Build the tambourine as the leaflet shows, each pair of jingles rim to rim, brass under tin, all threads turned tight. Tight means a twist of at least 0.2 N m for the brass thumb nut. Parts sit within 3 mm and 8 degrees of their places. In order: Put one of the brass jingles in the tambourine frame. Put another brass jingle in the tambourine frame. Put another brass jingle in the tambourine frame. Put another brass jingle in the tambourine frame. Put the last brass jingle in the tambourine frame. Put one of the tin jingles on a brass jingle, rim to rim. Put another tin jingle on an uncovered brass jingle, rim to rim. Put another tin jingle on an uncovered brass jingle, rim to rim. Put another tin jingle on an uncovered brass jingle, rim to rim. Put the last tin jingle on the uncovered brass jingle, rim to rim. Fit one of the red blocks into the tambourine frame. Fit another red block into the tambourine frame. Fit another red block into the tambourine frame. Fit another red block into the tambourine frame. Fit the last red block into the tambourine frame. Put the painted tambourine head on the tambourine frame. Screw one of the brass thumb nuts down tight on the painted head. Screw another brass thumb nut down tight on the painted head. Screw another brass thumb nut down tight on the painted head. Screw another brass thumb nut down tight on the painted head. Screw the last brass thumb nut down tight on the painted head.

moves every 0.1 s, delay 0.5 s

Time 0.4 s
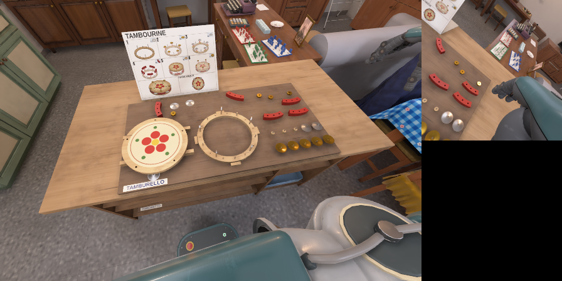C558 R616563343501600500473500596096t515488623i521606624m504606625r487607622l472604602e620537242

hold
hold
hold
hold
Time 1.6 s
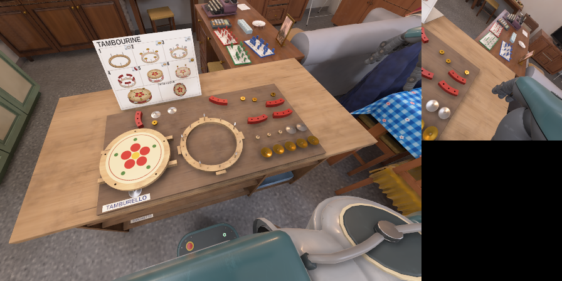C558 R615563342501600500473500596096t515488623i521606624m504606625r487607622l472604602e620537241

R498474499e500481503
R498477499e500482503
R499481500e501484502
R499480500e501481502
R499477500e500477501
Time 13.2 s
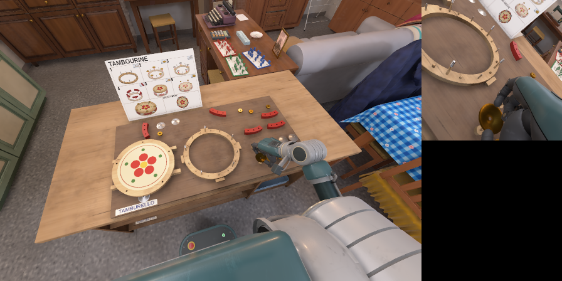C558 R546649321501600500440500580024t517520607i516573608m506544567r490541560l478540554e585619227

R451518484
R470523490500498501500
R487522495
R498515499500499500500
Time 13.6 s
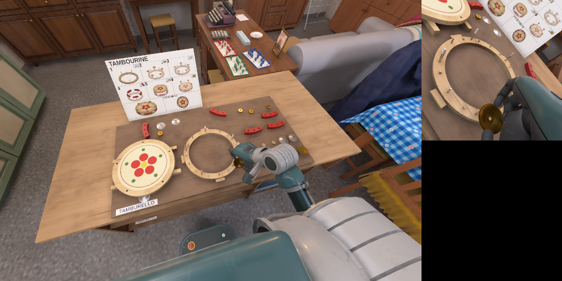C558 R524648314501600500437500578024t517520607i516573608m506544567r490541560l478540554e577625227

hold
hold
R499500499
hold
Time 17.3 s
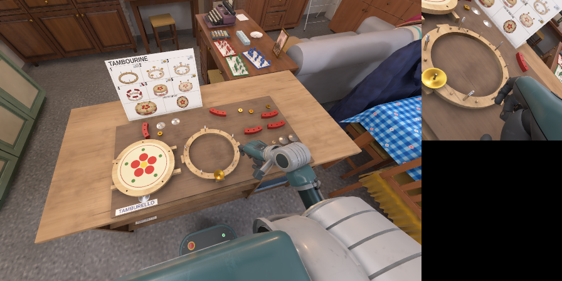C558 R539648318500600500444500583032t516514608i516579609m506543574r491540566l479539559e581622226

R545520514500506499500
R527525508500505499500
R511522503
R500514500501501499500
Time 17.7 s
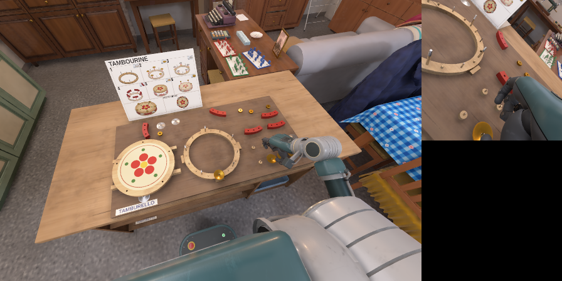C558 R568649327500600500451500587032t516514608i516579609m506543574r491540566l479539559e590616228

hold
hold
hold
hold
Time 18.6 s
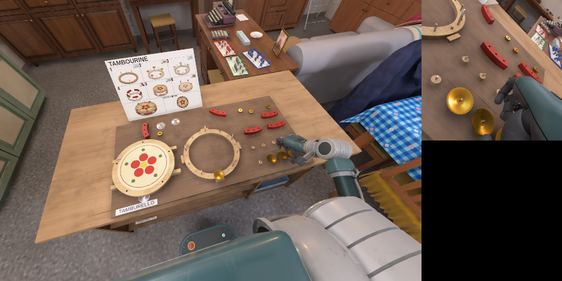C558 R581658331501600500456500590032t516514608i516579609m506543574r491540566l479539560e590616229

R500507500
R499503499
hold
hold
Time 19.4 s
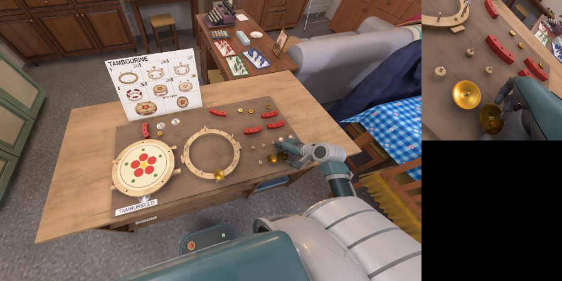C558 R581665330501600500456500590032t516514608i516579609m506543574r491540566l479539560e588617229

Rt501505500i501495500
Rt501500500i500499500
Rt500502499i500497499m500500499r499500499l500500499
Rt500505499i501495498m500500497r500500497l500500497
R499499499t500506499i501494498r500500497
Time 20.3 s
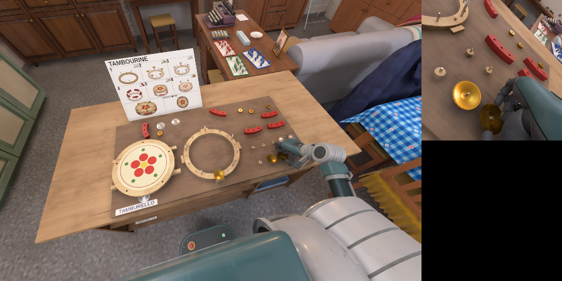C558 R581665331501600500457500590024t516519606i516574607m506543573r490540565l479539558e588618229

R498475500500499500500t501504500i501496500l500501499
R493466500
R472467502
R450477504
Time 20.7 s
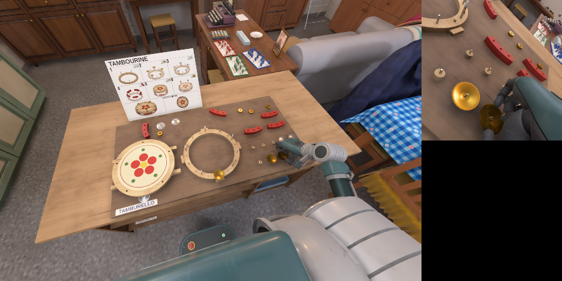C558 R580663331501600500457500590023t516520606i517573607m506544569r490540561l479539555e588617228

R434487506e485515517
R431495507e479519521
R430499507e475520523
R432502506e472520523
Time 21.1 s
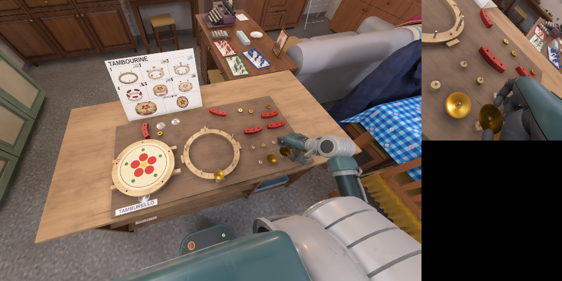C558 R579653331501600500457500590022t516521607i517573608m506544567r490541560l479541554e591616229

R437509505
R447517504
R467522502
R486522500
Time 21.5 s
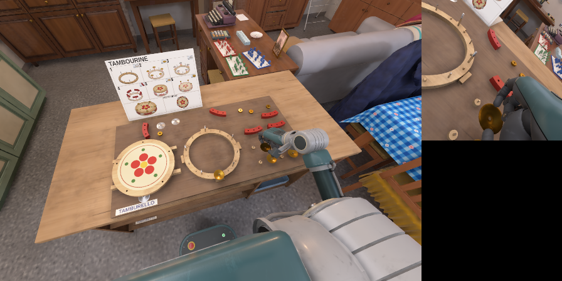C558 R550648334501600500457500590022t516521607i517573608m506543567r490541560l479541554e584622237

R498515499
hold
hold
hold
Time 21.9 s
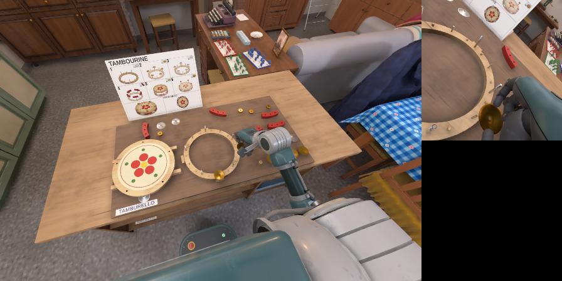C558 R531653336501600500457500590022t516521607i517573608m506543567r490541560l479541554e575628243

R499501499
R499502498
R499505498
R500506499500501500500
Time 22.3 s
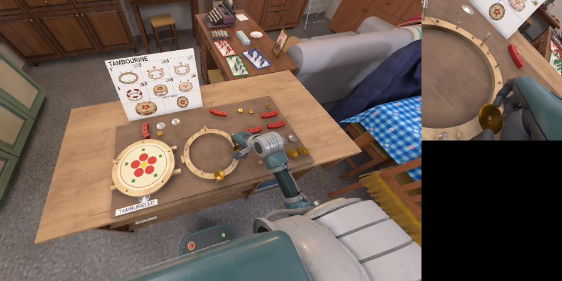C558 R529658336501600500456500590022t516521607i517573608m506543567r490541560l479541554e572629241

R500511499
R500514499
R499511499
hold
hold
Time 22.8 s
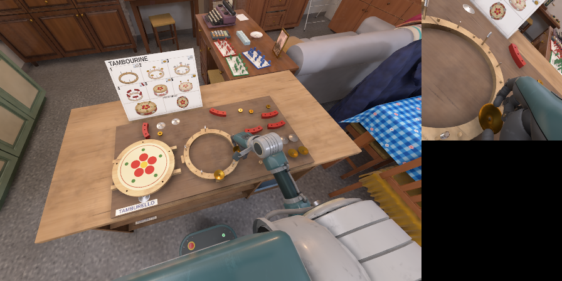C558 R529659335501600500457500590022t516521607i517573608m506543567r490541560l479541554e572629241

hold
Rt500502499i500498499
Rt499500500i500499500
Rt500499500i500501500
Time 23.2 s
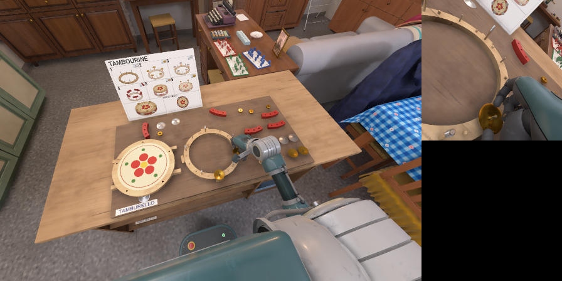C558 R529664336501600500457500590022t516521607i517573608m506543567r490541560l479541554e571630240

Rt500498500i500502500
Rt500497500i500503500
R499498499t500497500i500503500
R499492499t499496502i499505501m500500503r500500502l500500502
R500483499m500500505
R504469498500502500500m500500505
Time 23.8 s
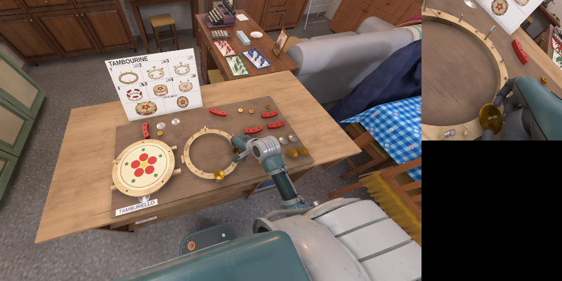C558 R529664336501600500457500590023t516520607i517573608m506543567r490541560l479541554e571630240

R511460496500506500500t500499500m500500504r500500502l500500502
R531467492500512500500
R551482487500517500500r500500502l500500502e510493477
R564494484499520500500m500500501r500500502e509492467
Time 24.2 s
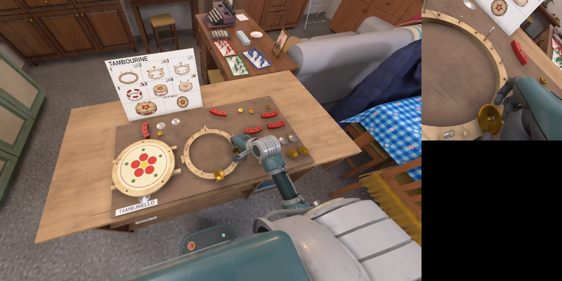C558 R529661335500600500457500590031t515515608i516579609m506543570r490541561l479541556e571629240

R565500484499521500500l500499501
R559511486500521499500r500500502
R549520488500520499500l501499501
R530525493500515499500
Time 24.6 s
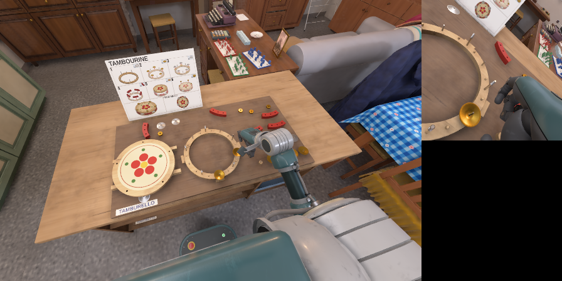C558 R541649333500600500471500596032t515514608i516580609m506543574r490541564l478541558e575628237

R512523497500510499500
R501516499500505499500
hold
hold
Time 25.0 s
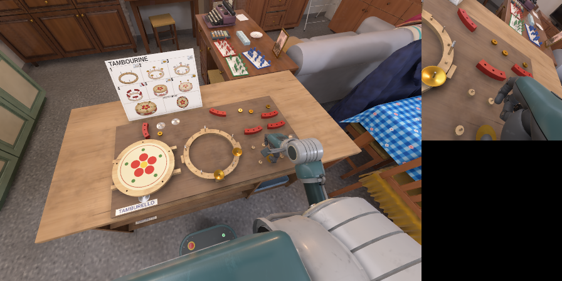C558 R562651328500600500495500600032t515514608i516580609m506543574r491540566l478540559e576626228

hold
R500504500
R500509500
R500513500
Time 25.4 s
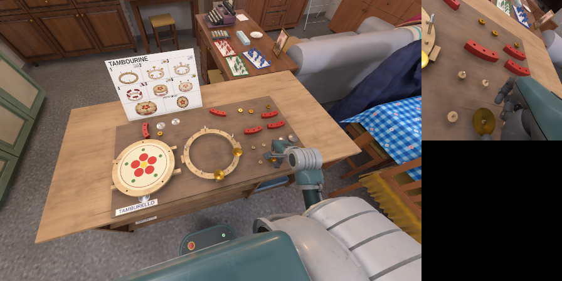C558 R568658327500600500508500600032t515514608i516580609m506543574r491540566l479539559e571627222

R499513500
R499511500
R499507499
R499503499
hold
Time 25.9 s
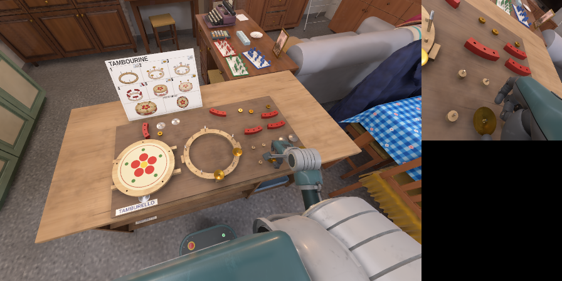C558 R568661327501600500508500600032t515514608i516580609m506543574r491540566l479539559e570627222

hold
hold
Rt501505498i500495499
R499500500
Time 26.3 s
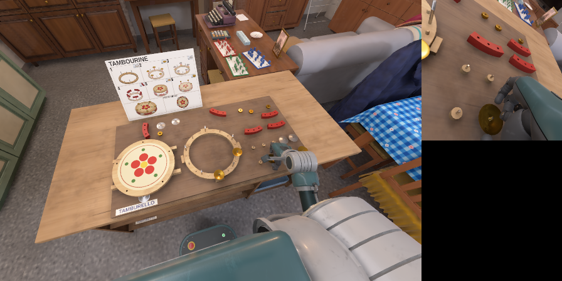C558 R568664327501600500508500600032t515514608i516580609m506543574r491540566l479539559e570627221

hold
Ri500499499
Rt500502500i501497499m500500499r500500499
Rt500505499i501494498m500500497r500500497l500500497
Rt500506499i501493498
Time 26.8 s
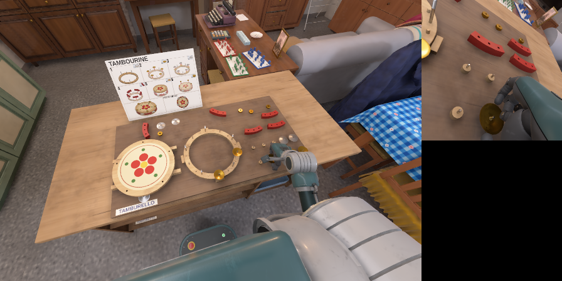C558 R568665327501600500508500600028t516517607i516577608m506543574r491540566l479539559e569627221

Rm500500497r499500497
R500496499i500496499m500500497r499500497l500500498
R499493499t501504499i500498500m500500497r500500497l500500498
R499489500m500500497l500501498
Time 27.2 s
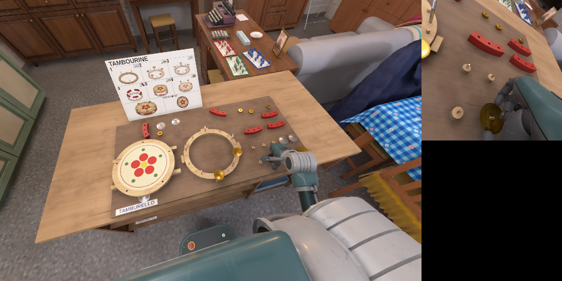C558 R568665327501600500508500600026t516518607i516575608m506543574r491540566l479539559e569627221

R499486500i500497500m500501498r500501498
R498475499
R492465499
R472466498
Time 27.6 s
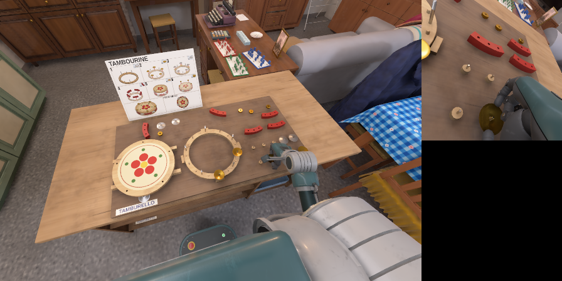C558 R568664327501600500508500600023t516520607i517573607m506543569r490540562l479540556e570627221

R449477496t500504499i501495498
R434488495
R430495495e474512513
R430499495i501495499e480510515
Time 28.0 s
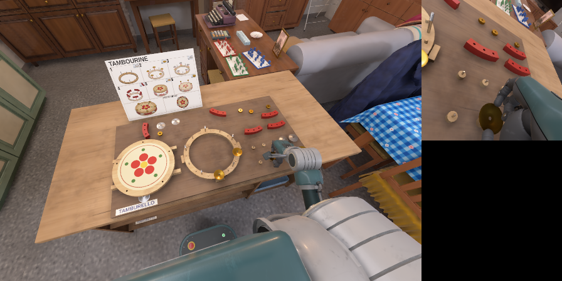C558 R567654327501600500508500600023t517521606i516573608m506544567r490541559l478541554e572627223

R430501495e488507520
R430500495e486507524
R430500495e485506530
R430500494e483506535
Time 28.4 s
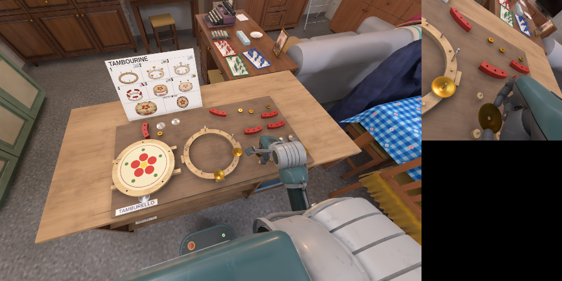C558 R548648326501600500508500600023t517520606i517573607m506544567r490541559l478541554e566630226

R430501494e482505540
R430501494499500501500e478503543
R431502494e468502536
R438509495e462502521
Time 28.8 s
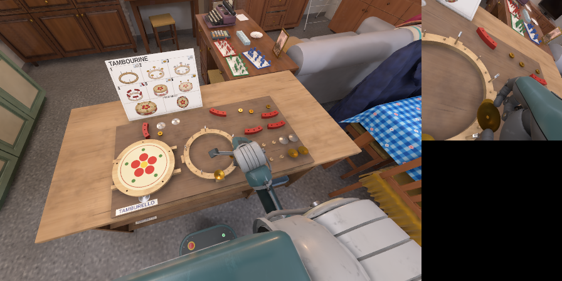C558 R520648324501600500508500600023t517521606i517573608m506544567r490541559l478541554e559634234

R447517495500499500500e464502506
R467522496e480501498
R485522498e496500496
R498515498
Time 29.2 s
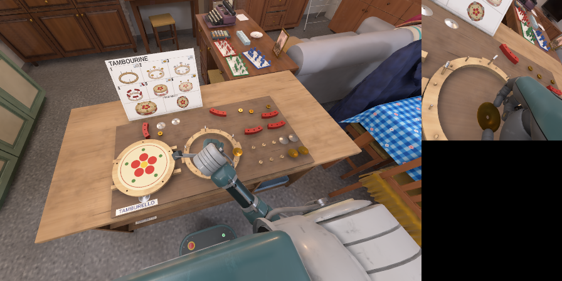C558 R489649322501600500509500600023t517520606i517573608m506544567r490541559l478541554e547636252

R501506499
hold
hold
R499500499
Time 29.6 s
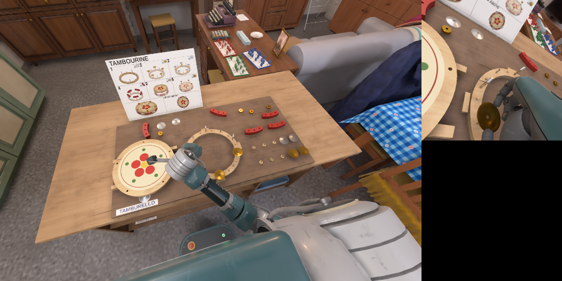C558 R475655320501600500508500600023t517520606i517573608m506544567r490541559l478541554e539636254

R500500498
R502500498e506500504
R503500498e509499508
Re509498510
R500500498
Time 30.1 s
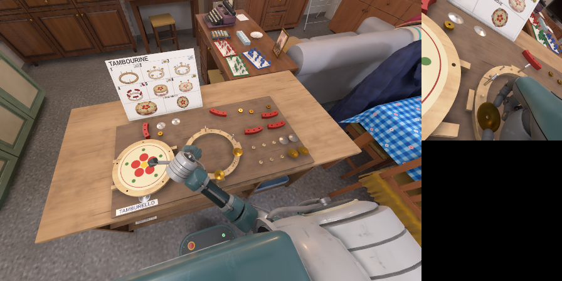C558 R475658320501600500508500600023t517520606i517573608m506544567r490541559l478541554e539637253

hold
R499502498
R500504499
R500509499
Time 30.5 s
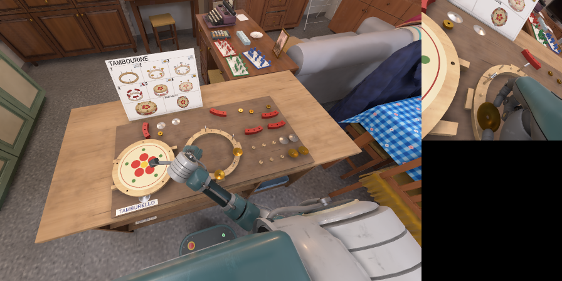C558 R476658320501600500508500600023t517520606i517573608m506544567r490541559l478541554e541636254

R500513499e507499503
R499513499e508499507
Re506499506
R499502499
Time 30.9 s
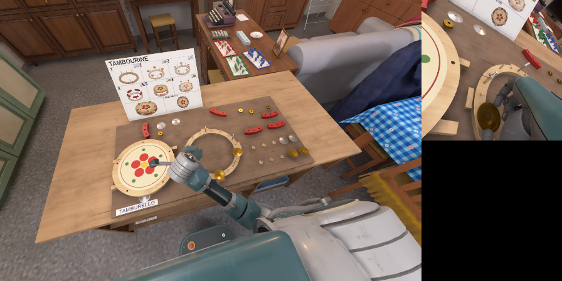C558 R476659320501600500508500600023t517520606i517573608m506544567r490541559l478541554e542636255

hold
hold
R500500499t500503500i500497499
Rt500501500i500499500
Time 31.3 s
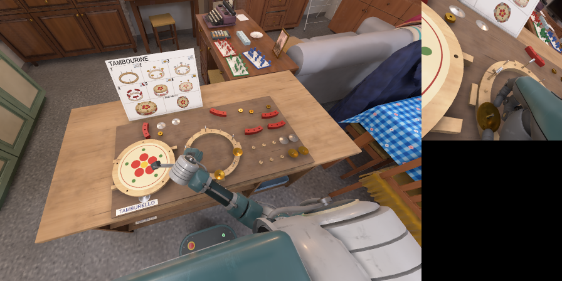C558 R476663320501600500508500600023t517520606i517573608m506544567r490541559l478541554e544636256

Rt500499500i500501500
Rt500498500i500502500
Ri500502500
R499499499500501500500t499497500i500503500
R499493499t499495501i499505501m500499504r500500502l500499502
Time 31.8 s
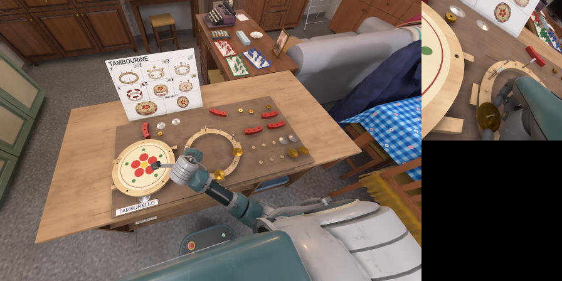C558 R476663320501600500508500600023t517520606i517573608m506544567r490541559l478541554e545636256

R500484499500500500500m500499505r500499505l501498503
R503469499500498500500i499502501m500500505
R510459500500497500500t500500501m500500503r500500504l501499502
R530466503500496500500m500500502r500500502l500500502
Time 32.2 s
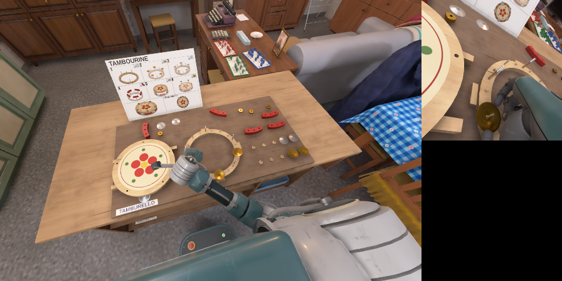C558 R476663320501600500508500600026t517519607i517575608m506544567r490541559l478541554e545636256

R550481506500494500500e547492503
R564493508500493500500m500500501r500500501e565487496
R567497508500493500500l500500501e569481491
R566500508500493500500e569475486
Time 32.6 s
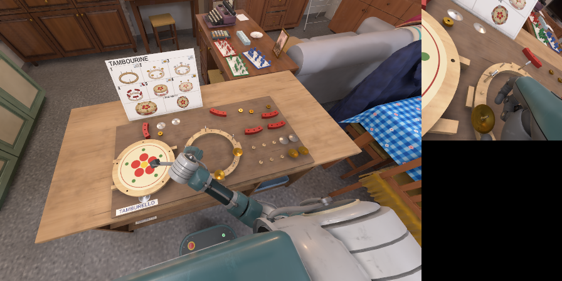C558 R476657320500600500508500600032t516514608i516579609m506543572r490540564l479539557e544636257

R565500508500493499500e568468485
R565499508500493500500e567460483
R566499508500493500500
R567499508500493500500
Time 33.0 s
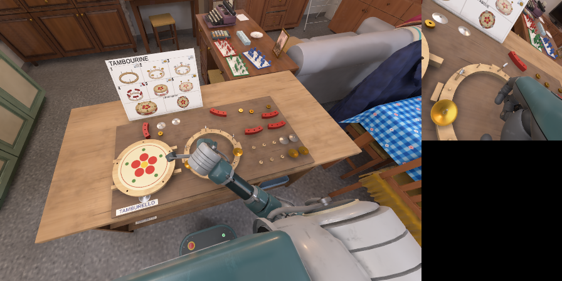C558 R493648323500600500500500600032t516515608i516579609m506543574r490540566l479539559e559633259

R567500508500494500500
R566500508500494500500
R566500508501493500500
R566500508501493500500
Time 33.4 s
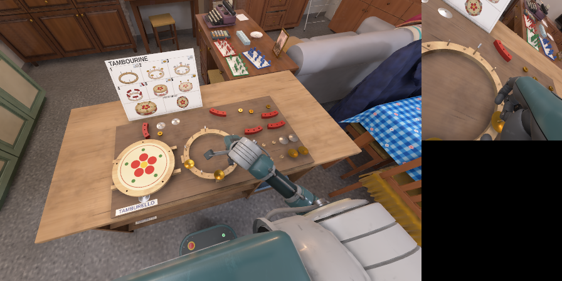C558 R520648326501600500490500600032t516515608i516579609m506543574r490540566l478539559e586621253

R566500508501493500500
R565500508500494499500e512469486
R566500509500494499500e502492485
R566500509500493500500e497505488
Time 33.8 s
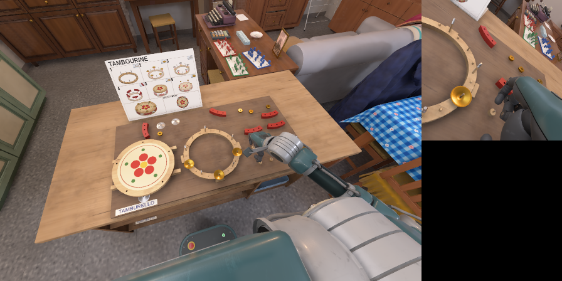C558 R546648330500600499481501598032t516515608i516579609m506543574r490540566l478539559e607599245

R564502508500493500500e494514494
R557510507501492500500e495513503
R547521505500493500500e496512510
R529525503500494499500
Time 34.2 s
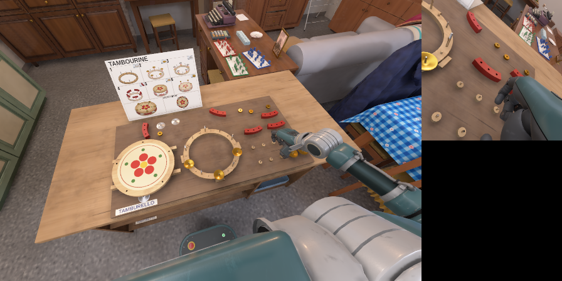C558 R573648333501600500471500596032t516515608i516579609m506543574r490540566l478539559e615582238

R512522502
R500513500
R498505499
hold
